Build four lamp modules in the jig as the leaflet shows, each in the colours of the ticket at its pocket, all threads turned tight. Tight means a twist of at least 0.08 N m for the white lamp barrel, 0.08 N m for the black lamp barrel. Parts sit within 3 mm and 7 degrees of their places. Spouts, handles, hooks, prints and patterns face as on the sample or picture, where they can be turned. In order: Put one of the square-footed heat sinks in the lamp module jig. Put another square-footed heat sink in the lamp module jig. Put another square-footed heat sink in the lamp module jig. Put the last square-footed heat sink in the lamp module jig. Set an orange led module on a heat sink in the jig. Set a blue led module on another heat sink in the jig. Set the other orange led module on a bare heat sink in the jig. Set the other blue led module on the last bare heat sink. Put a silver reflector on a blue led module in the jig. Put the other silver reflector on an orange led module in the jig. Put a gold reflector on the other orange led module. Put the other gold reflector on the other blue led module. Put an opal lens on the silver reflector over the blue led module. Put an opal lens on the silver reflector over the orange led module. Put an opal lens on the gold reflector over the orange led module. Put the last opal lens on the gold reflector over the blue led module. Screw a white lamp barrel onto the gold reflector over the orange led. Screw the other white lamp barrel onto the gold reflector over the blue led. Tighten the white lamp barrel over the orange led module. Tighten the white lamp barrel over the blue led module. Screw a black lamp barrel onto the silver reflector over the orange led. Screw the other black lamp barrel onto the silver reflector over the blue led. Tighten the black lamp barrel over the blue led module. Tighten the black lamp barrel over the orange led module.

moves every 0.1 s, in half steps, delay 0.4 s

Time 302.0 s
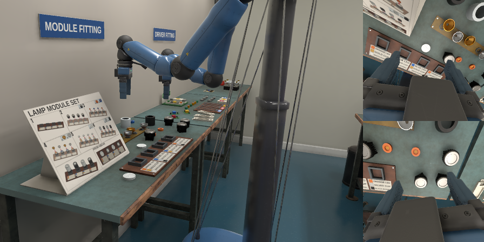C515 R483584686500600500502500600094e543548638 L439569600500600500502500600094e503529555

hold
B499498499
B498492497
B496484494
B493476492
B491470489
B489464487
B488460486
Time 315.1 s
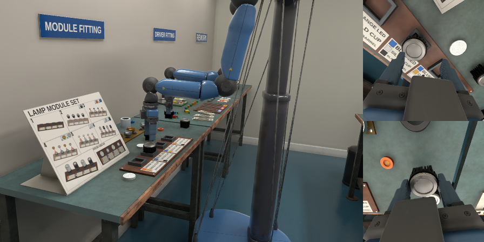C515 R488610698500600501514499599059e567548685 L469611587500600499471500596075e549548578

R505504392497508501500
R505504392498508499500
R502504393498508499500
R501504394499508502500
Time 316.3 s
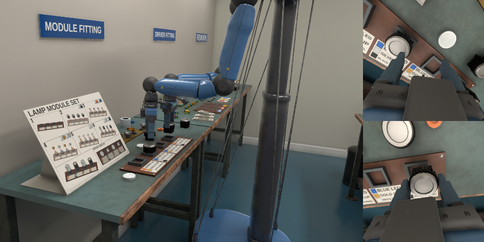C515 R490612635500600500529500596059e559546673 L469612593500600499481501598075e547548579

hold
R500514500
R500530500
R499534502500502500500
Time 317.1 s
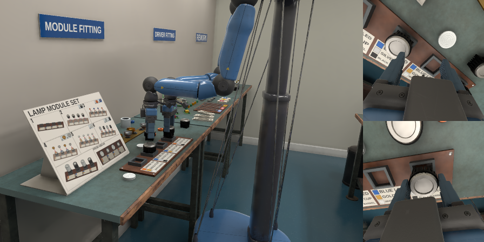C515 R489618633500600500530500595059e558546672 L469612593500600499481501598075e547548579

hold
hold
hold
hold
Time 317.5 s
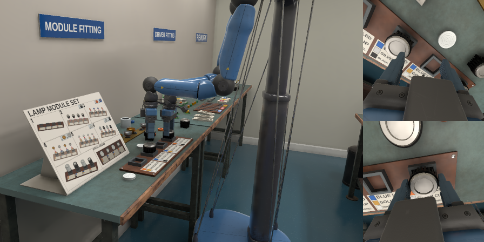C515 R489622633500600500531500595059e557546672 L469612593500600499481501598075e547548579

hold
hold
R503484499
R502468501 L501500503
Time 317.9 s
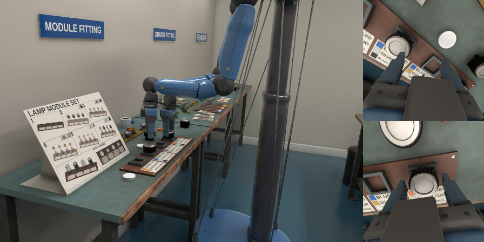C515 R489622633500600500531500595074e557546672 L469612593500600499481501598075e547548579

R502454508 L499500513
R506450522 L498500527
R515462553 L495500553
R526480582 L494502578
R533496598500502500500 L492502593
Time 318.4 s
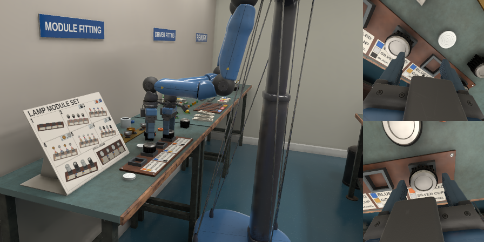C515 R490617633500600500531500595074e559546673 L469612594500600499481501598075e547548579

R535504603 L491502599
R534506605 L493504600503502499500
R532508604501500498500 L493504595
R533508602501502498500 L493502584
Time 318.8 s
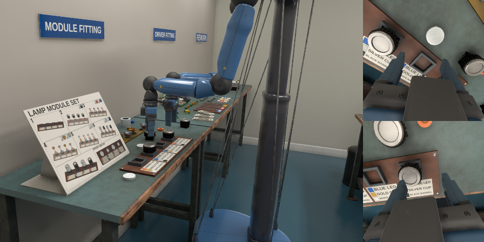C515 R494610646500600500531500595074e569548680 L467613607500600499481501598075e542547583

R533506602 L495500569
R534506605 L496500546
R532508604 L497500529
R529508593 L499500513
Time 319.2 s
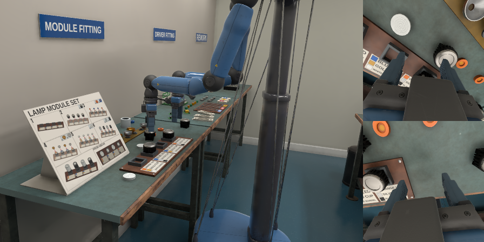C515 R501612669500600499532501595074e581549684 L466613628500600500482500598075e535544592

R525504577503502499500
R517502554
R510502534
R504502516
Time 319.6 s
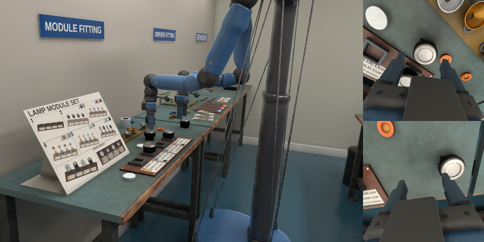C515 R508613692500600499532501595074e588548682 L465614637500600500482500598075e532542595

hold
hold
hold
R498512499 L500512500
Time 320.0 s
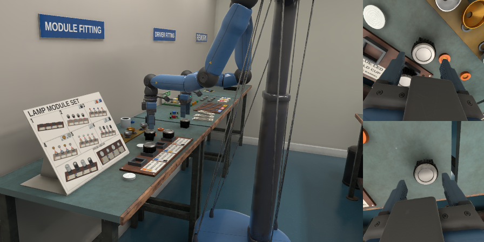C515 R512613702500600500533500594074e588548680 L465614637500600500482500598075e532542595

R497526501 L498526499
R499532502 L497532501
R500532500 L497530501
R500526500 L500526500
R500520500 L500520500
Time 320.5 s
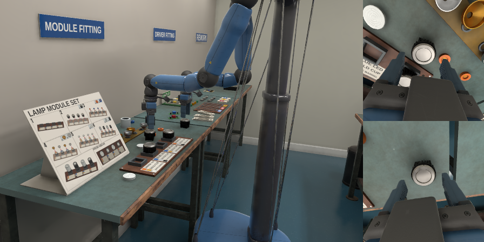C515 R512616702500600500533500594074e587548680 L465616637500600500482500598075e531542596

R500512500 L500512500
R500506500 L502506501
R500502500
L500500500
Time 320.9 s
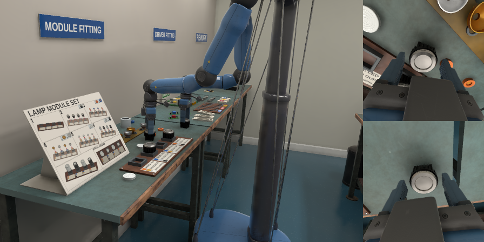C515 R512622703501600500533500594074e587548681 L465622637500600500482500598075e529541597

R502500501500500500473 L498500499500500500472
hold
R500502500 L500500500
hold
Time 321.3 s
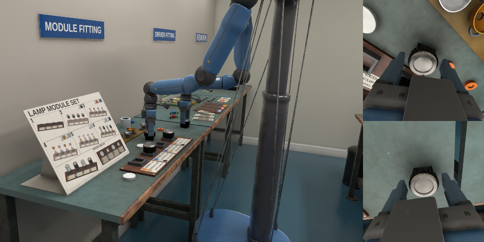C515 R512623702501600500533500594074e586548681 L465623637500600500482500598075e529541597

hold
hold
hold
hold
